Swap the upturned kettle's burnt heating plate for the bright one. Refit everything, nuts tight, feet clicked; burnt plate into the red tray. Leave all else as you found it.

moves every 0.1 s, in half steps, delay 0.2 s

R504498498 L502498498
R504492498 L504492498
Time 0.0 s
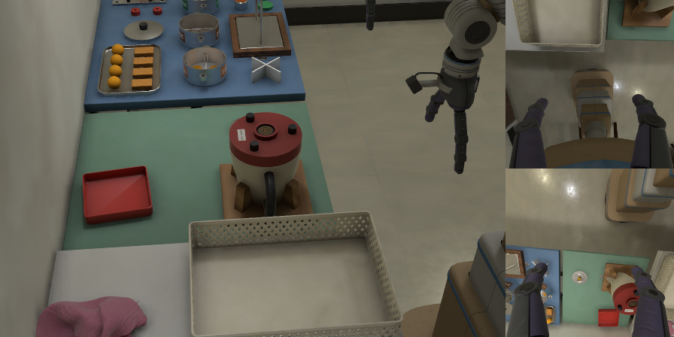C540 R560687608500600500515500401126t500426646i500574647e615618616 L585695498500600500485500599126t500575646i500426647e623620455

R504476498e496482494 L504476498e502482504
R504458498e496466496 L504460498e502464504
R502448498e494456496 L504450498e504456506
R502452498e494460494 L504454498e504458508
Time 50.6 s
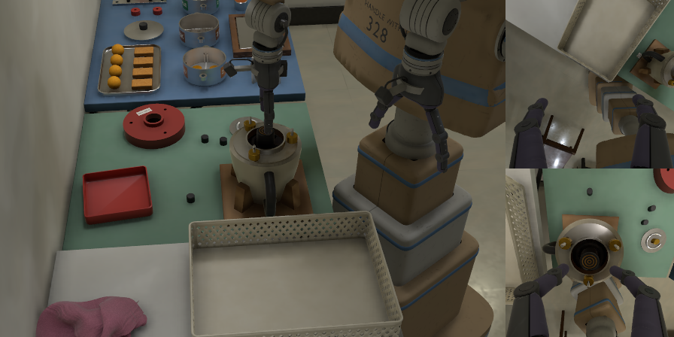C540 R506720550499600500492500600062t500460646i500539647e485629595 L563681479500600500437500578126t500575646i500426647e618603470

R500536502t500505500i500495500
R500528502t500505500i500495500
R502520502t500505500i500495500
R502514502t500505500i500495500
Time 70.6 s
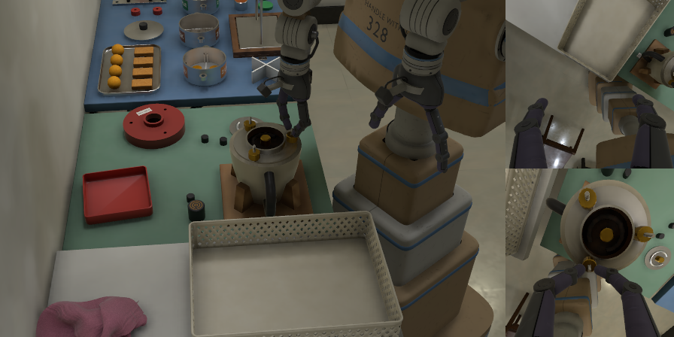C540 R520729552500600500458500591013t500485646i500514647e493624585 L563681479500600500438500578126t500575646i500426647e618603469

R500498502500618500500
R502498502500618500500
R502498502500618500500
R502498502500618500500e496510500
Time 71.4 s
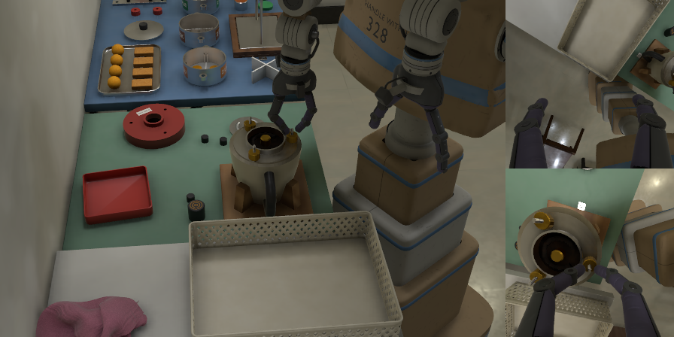C540 R521729551500600500598500520013t500485646i500514647e490629586 L563681479500600500437500578126t500575646i500426647e618603470

R500498502500618500500
R502498502500618500500
R502498502500618500500e494508502
R502498502500620500500
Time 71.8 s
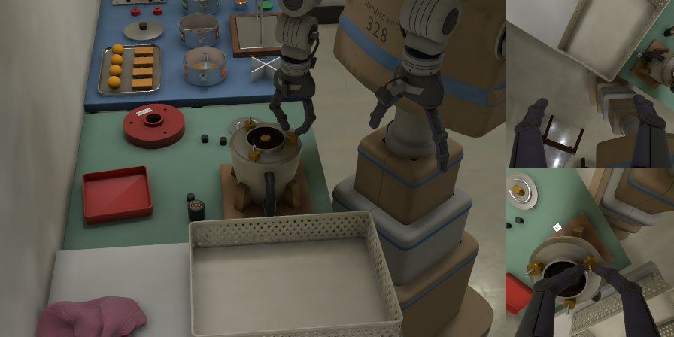C540 R520729551500600500578500437013t500485646i500514647e489632586 L563681479500600500438500578126t500575646i500426647e618603470

R502498502500618500500
R500502502498602500500
R500510502498558500500
R502516502500504500500e500508494
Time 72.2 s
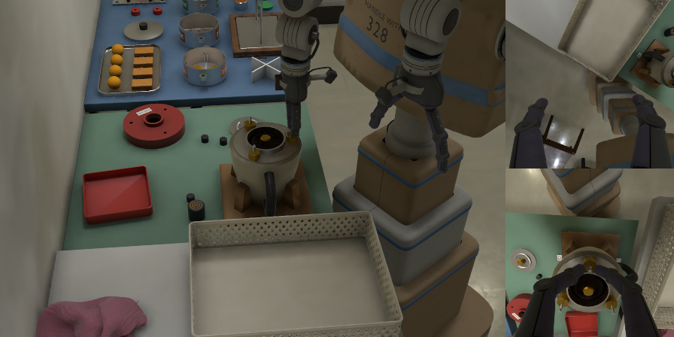C540 R520729552500600500510500401013t500485646i500514647e488634585 L563681479500600500438500578126t500575646i500426647e618603470

R502510502500442500500e504500494
R502508504500400500500e504498496
R502508504500382500500t500501500e506494496
R502508504502378500500
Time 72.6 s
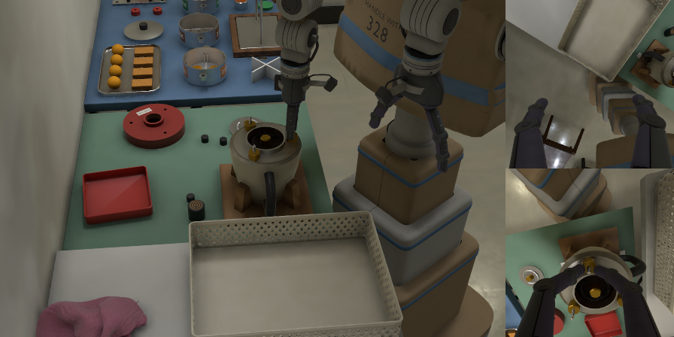C540 R520730551500600500483500401012t500485646i500514646e487635585 L563681479500600500438500578126t500575646i500426647e618603469

R502508504502380500500
R502508504500380500500i500501502
R500508504500378500500e506492496
R500508504500380500500
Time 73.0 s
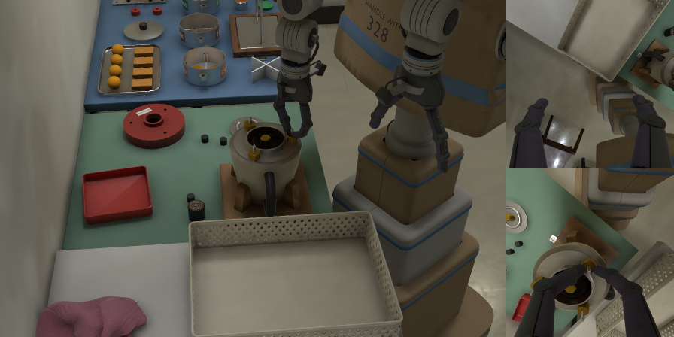C540 R521730551500600500572500430012t500485646i500513646e489633585 L564681479500600500438500578126t500575646i500426647e618603469

R500508504500378502500i500502502
R500508504500378502500t500501500
R500508504500380502500e508496492
R500508502500378500500e508490494
